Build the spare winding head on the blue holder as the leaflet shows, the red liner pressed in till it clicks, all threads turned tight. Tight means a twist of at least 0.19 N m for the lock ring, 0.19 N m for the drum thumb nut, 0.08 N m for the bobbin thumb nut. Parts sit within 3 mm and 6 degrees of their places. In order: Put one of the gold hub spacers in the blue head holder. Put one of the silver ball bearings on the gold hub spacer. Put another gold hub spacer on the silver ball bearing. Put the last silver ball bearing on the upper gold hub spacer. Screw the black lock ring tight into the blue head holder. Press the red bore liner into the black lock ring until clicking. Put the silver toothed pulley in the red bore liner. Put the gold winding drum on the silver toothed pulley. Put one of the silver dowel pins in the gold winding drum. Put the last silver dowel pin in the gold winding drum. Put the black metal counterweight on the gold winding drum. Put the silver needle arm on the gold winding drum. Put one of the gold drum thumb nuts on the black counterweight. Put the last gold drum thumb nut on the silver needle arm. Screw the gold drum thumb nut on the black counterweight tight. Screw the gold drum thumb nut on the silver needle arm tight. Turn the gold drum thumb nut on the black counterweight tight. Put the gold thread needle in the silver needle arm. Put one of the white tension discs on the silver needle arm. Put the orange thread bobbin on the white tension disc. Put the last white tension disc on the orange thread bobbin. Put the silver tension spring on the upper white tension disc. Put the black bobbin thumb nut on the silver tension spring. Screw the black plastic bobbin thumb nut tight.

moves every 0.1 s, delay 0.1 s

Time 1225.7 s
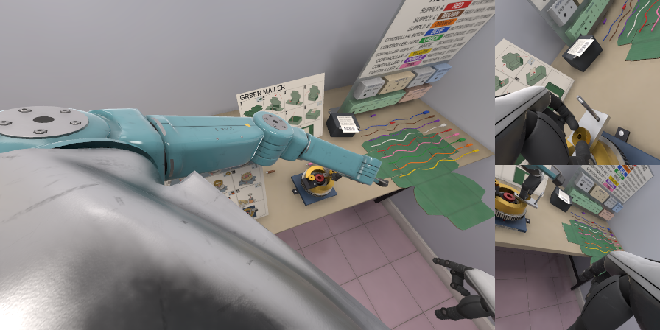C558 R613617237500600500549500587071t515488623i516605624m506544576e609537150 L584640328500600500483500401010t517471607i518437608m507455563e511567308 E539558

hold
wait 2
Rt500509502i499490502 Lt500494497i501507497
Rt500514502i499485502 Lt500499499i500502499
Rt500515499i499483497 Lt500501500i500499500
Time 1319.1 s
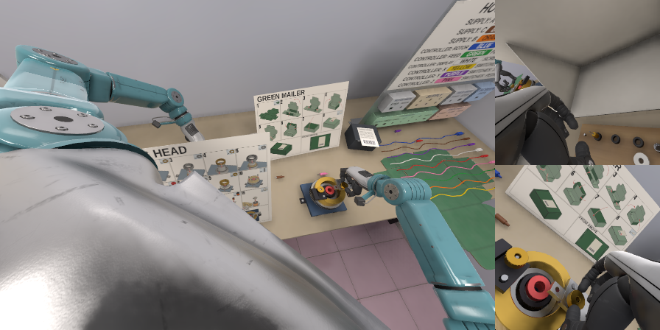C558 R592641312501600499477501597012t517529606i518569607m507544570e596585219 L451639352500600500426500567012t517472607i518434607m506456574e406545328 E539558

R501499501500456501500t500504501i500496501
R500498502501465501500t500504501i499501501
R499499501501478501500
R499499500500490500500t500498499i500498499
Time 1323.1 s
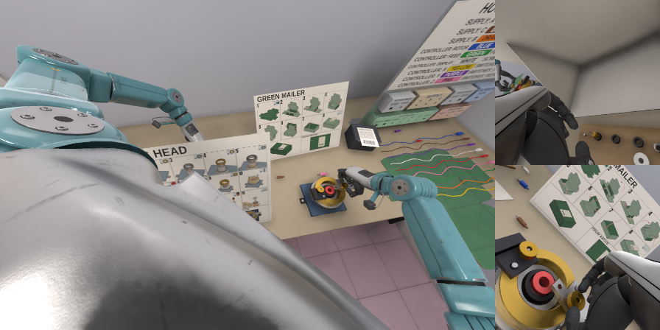C558 R593641312501600499458501591013t517528606i517568607m507543571e595584222 L451640352500600500426500567012t517472607i518434607m506456574e407545328 E539558

R500498502501467501500i500496501
R499499500501491501500t501503500i500501500
R500500499500515500500t500501498i500498498m500500499
R500501499499533500500t500504497i501495497m500500497
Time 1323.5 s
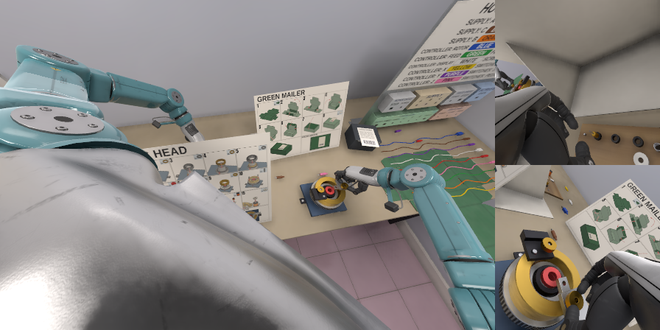C558 R593641312501600500443500582010t517531607i517567608m507544574e595582225 L451640352500600500426500567012t517472607i518434607m506456574e407545328 E539558

R500500499500543500500t501506496i502491496
R499500499500549500500m500500497
R499500499501551500500t501507497m500500497
R499499500501548500500m500500497
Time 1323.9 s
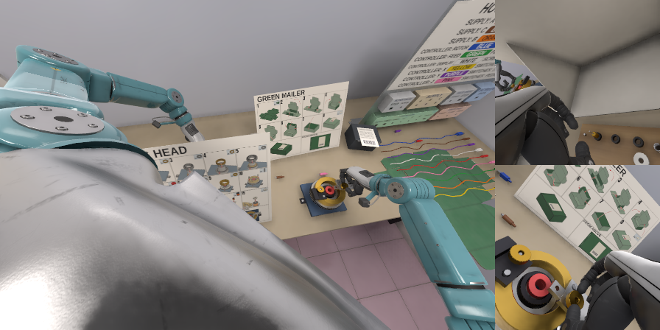C558 R592641312500600499506501600009t517530606i518565607m507544570e592590216 L451640352500600500426500567012t517472607i518434607m506456574e406545328 E539558

R500499500501539500500i500492498m500500497
R500499501501522500500t501504499i500496499m500500499
R500500501500497499500t500501500i500500499m500500502
R500500501500474499500t500499499i501501499
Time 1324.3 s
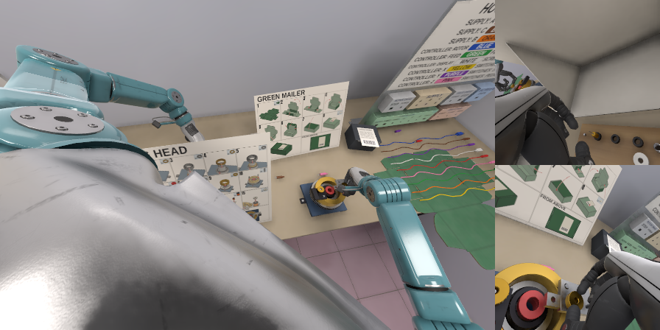C558 R592641312500600500536500593009t517530606i518565607m507544569e586594216 L451640352500600500426500567012t517472607i518434607m506456574e407545328 E539558

R500501500499458500500i501502500
R501501500499450500500t500497499i500503500
R501501501500449500500
R501500501500451501500t501502501i499501501m500500504
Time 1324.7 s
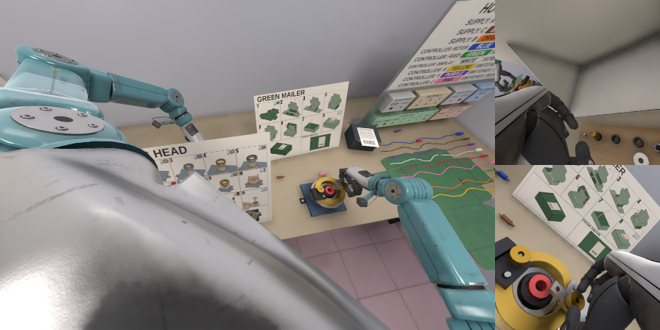C558 R592641312502600499472501596013t517528605i518568607m507544570e596585219 L451640352500600500426500567012t517472607i518434607m506456574e406545328 E539558

R500499501500458501500i499501501
R500498501500470501500t500504501
R500499500500494501500t500503500
R500500500500517500500t500498500i500499500
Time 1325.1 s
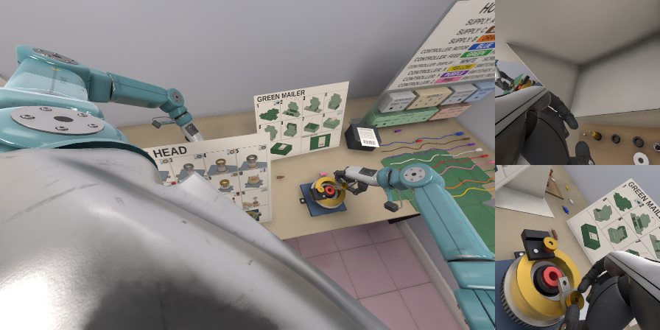C558 R593641312500600500437500577011t518530606i517569608m507544574e596580227 L451640352500600500426500567012t517472607i518434607m506456574e407545327 E539558

R499501499500535500500t500501499i500496499m500500499e495523473
R499500499500546500500m500500497e485531471
R500500499501552500500t500502499
R501499500501554500500t500503499i500497499m500500497
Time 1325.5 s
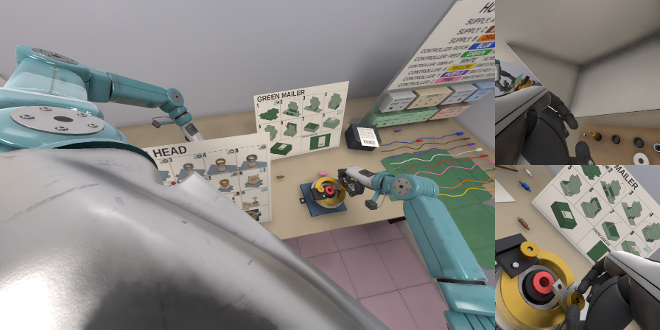C558 R592641312500600499492501600010t517530606i517566607m507544572e592590217 L451639352500600500426500567012t517472607i518434607m506456574e406545328 E539558

R501499500501547500500m500500497
R500500500500537499500
R500500500500515499500t500501500i500499500m500500499
R500501500500490499500t500500499i500501500m500500502e510494498
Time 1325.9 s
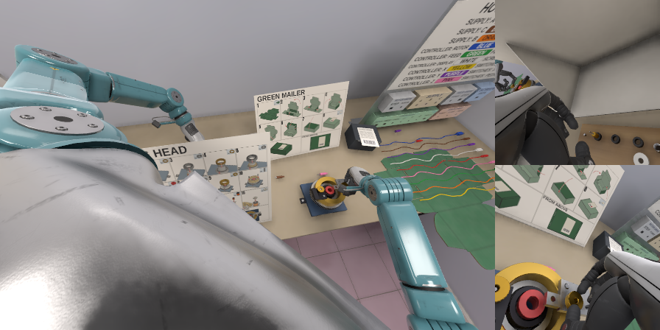C558 R592640312500600500541500591009t517530606i518566607m507544569e583596217 L451639352500600500426500567012t517472607i518434607m506456574e407545327 E539558

R501501500500468499500t500499500i500502500
R501502500499454500500t500498500i500503500
R501501501499449500500t500497500
R501500501500449501500
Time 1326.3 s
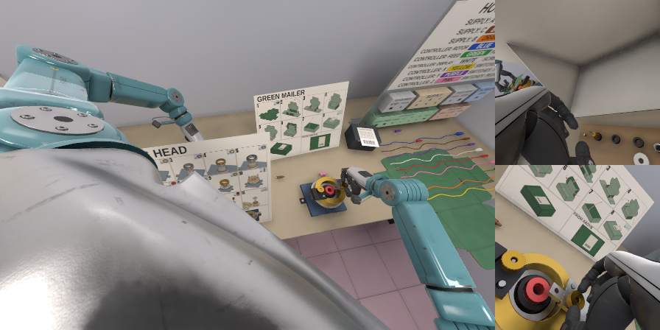C558 R592641312501600499484501599012t517529606i517568607m507544571e594587218 L451639352500600500426500567012t517472607i518434607m506456574e406545328 E539558

R500499501500453501500t501504501i500496501m500500503
R500498501501461501500t501504501
R499499501501476501500i500500501
R500500500500501500500t500498500i500499499
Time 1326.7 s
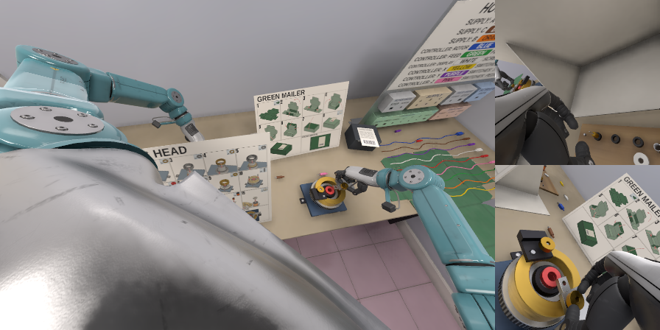C558 R592641312500600500435500576010t518530607i517567608m507544574e595580227 L451639352500600500426500567012t517472607i518434607m506456574e406545327 E539558

R500500500499523500500t500502498i501496497m500500499
R500501499500538500500t500504497i501493497m500500497
R500500499500546500500t500505498
R499500499500550500500t500504499i500496500m500500497e485523479
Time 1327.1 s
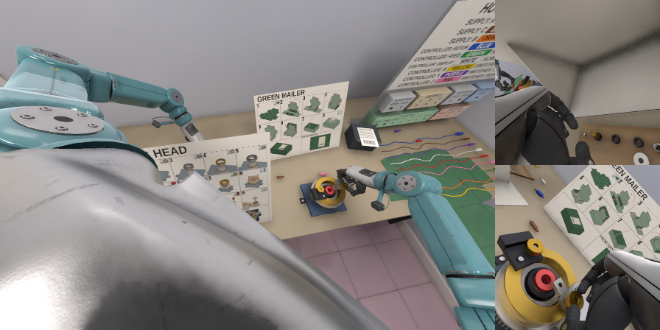C558 R592641312501600499477501597009t517530606i518565607m507544572e596585219 L451639352500600500426500567012t517472607i518434607m506456574e406545328 E539558

R500500499501551500500t501504498i500496499m500500497
R500500499501544500500t502506498i501494499m500500497
R500500500501534500500i501495498
R500501500500512499500t500502499i500498499m500500501
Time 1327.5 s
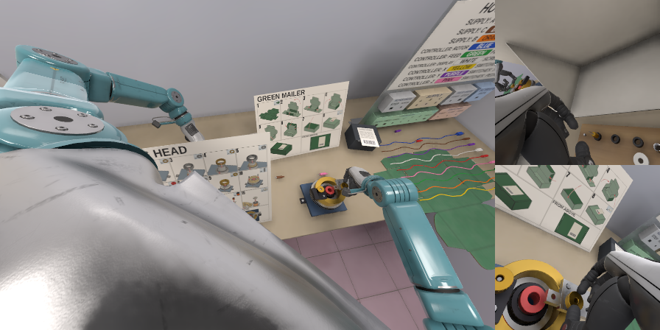C558 R593640312500600500538500592009t517530606i518564607m507544569e586594216 L451639352500600500426500567012t517472607i518434607m506456574e407545328 E539558

R500501500500488499500t499500500i500501500
R500501501499468500500t499499500i500502500
R500501501499455500500t499498501i500502500
R501501500500450500500t499497500i499503500
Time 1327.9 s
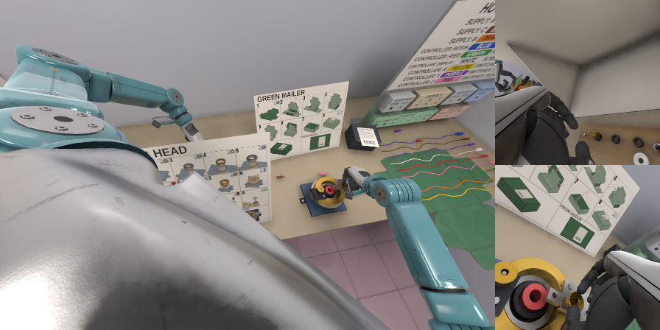C558 R592641312501600499502501600011t517529606i518566607m507544570e593589217 L451639352500600500426500567012t517472607i518434607m506456574e406545328 E539558

R502500501500450500500t499497500
R502499501500453501500t501505500i500496501m500500504
R500499502500461501500t502505500
R499499501501472501500i500498500
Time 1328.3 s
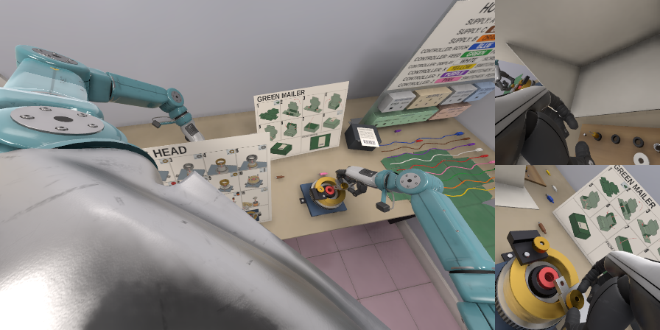C558 R593641312501600500441501580010t517530607i517566608m507544573e597580226 L451639352500600500426500567012t517472607i518434607m506456574e406545328 E539558

R499499500500486500500t500499500i500499499
Rt500501498i501496497m500500499
Rt500505497i501492497m500500497
R500501500500500500500i501494498
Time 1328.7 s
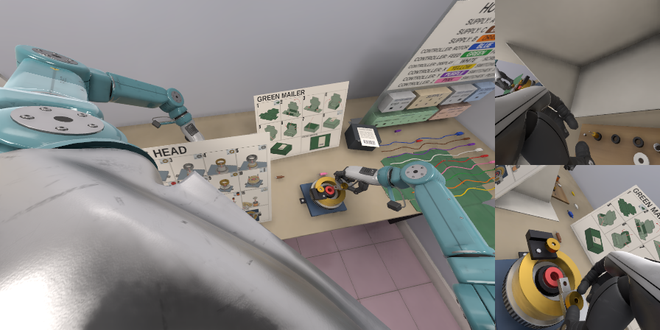C558 R592640312501600500431500572010t517529606i518565607m507544573e596579230 L451639352500600500426500567012t517472607i518434607m506456574e406545328 E539558

Rt501504499m500500497
Rt501505498m500500497
R501501500500501500500t500506498i501494498m500500497
R501501499500509500500t500507497i501493498m500500497
R501501499500521500500
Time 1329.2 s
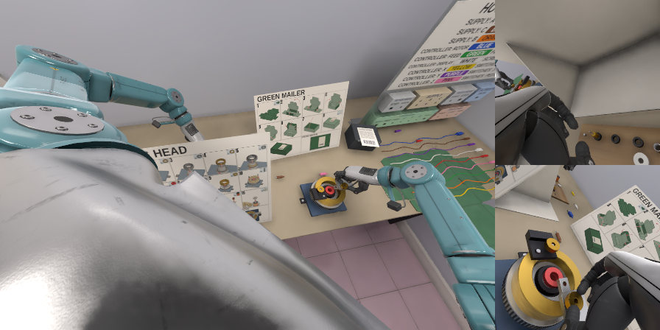C558 R592640313500600500432500574010t517529606i518564607m507544568e596579228 L451639352500600500426500567012t517472607i518434607m506456574e407545328 E539558

R500502499500534500500t501508497i501492497m500500497e500518473
R500501499500545500500e488528471
R500501499500551500500
R500501499500554500500t501509496m500501498
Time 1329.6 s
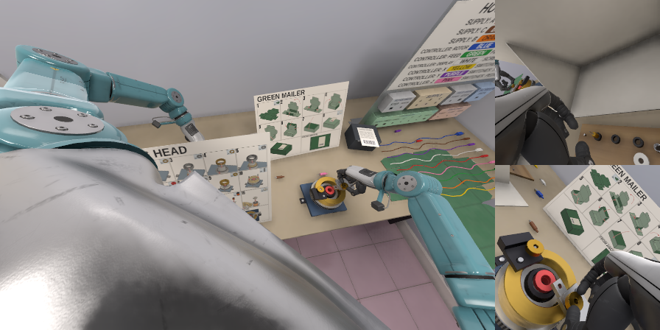C558 R592640312501600499478501598009t517529606i518564608m507544565e593588218 L451639352500600500426500567012t517472607i518434607m506456574e406545328 E539558

R500501499501549500500
R500501499501540500500
R500501500501520500500t501505498i501496498
R500501500500495500500t501500500i500499500m500499501e507496499
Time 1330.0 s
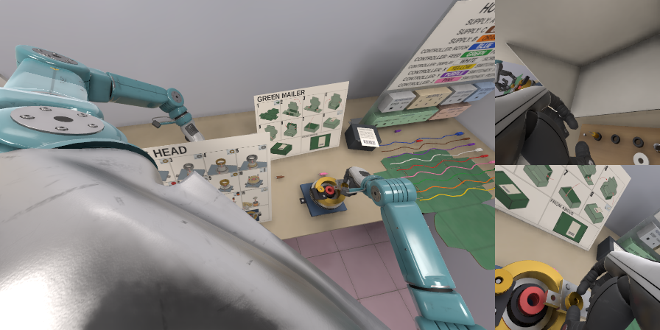C558 R592640312500600500540500592010t516530606i518564608m507545564e584595217 L451639352500600500426500567012t517472607i518434607m506456574e407545328 E539558

R500501500500472499500t500499500i500501500
R500502501499456500500t500498500i500502500
R500502500499450500500t499497501i500503500
R501500501500449500500t499496501i499503500
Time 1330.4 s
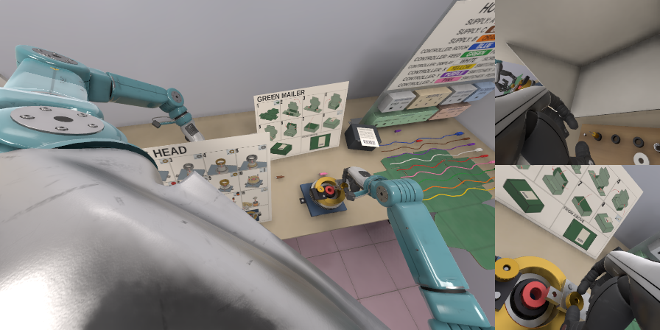C558 R592641312501600499497501600012t517528606i518566608m507544565e594587218 L451639352500600500426500567012t517472607i518434607m506456574e406545328 E539558

R501499501501452501500t501504500i499500500m499500510
R501498502501459501500i500499500
R499498502501472501500i500499500
R499499501500496501500
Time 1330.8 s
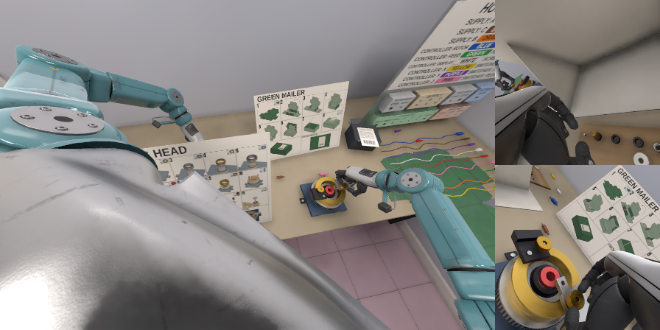C558 R593641312501600500438500579010t517530607i517567608m506543573e596580228 L451639352500600500426500567012t517472607i518434607m506456574e406545328 E539558

R500500500500519500500t500500499i500498499m501500500
R499500499500537500500t500503498i501494498m500500497e495522472
R499500499500547500500t501506496i502491496e484530471
R500500499500552500500t501507497i501493497m500500497
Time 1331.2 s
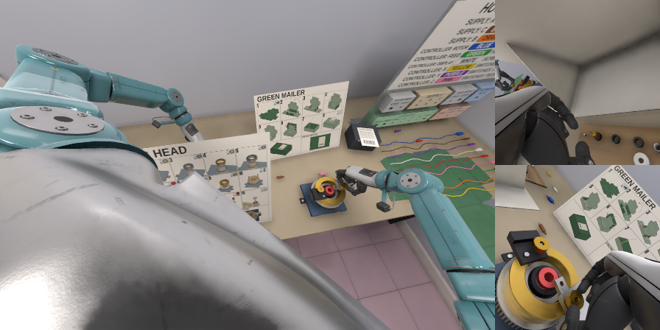C558 R592641312500600499466501594009t517530606i518566607m506544573e593587219 L451639352500600500426500567012t517472607i518434607m506456574e406545328 E539558

R500500499500553500500t501508497i501493497m500500497
R500499499501546500500m500500497
R501499500501536499500t501507497i501494498
R501500500500513499500t501503499i501497499m500500501
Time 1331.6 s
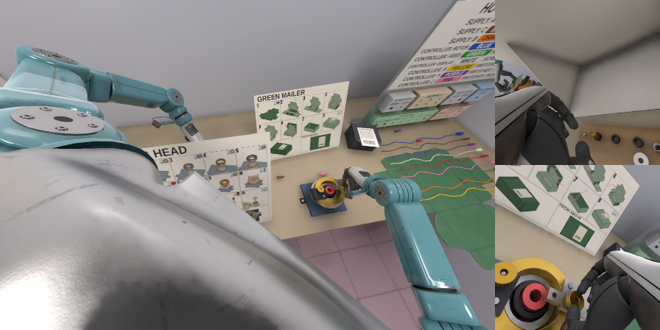C558 R592641312499600500534500594009t517530606i518565607m506544569e583596217 L451639352500600500426500567012t517472607i518434607m506456574e406545328 E539558

R501500501500488499500t500499500i500501500m500500502e512493498
R501500501500466499500t500498500
R500501500500453500500t499498500i499502500
R501501500499449500500t499497500i499503500
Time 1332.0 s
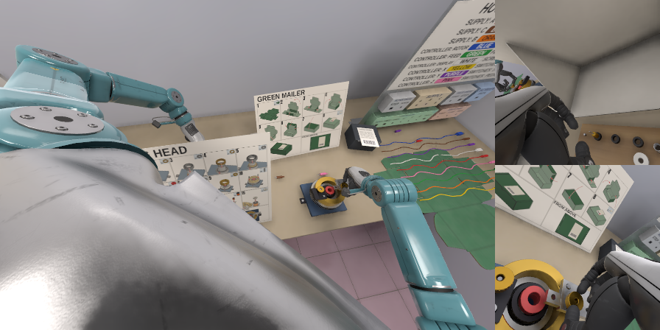C558 R592641312501600500510500599011t517529606i518566607m506544571e591590216 L451639352500600500426500567012t517472607i518434607m506456574e406545328 E539558

R501500501500449501500i500502500
R500499501500453501500t501505500m500500504
R499499501500462501500t501505500
R499499501500479501500m500500503
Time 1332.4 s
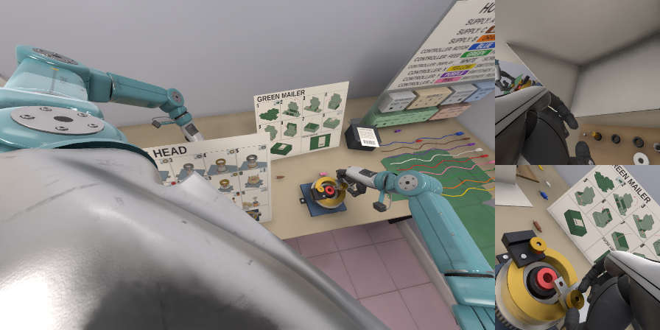C558 R593641312501600500444501583012t517529607i517568607m506543573e595581226 L451639352500600500426500567012t517472607i518434607m506456574e406545328 E539558

R500500500500503500500t500501500
R500500500500524500500t500499499i500498500m500500499
R500501499500539500500t500501498i500497499m500500497
R499500499500547500500
